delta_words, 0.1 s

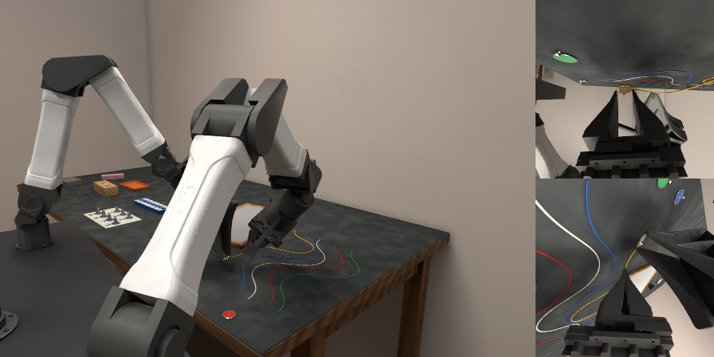R -41 349 802, -45 70 55, -71 -66 27, 0. L -92 349 778, 66 58 -48, 53 10 84, 24. Camera 394, 0 23 97, 100 -1 0

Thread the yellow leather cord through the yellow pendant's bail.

R left 2 up 1 near 2 tipnear 1 ccw 1 L right 0 tipaway 0 close 2
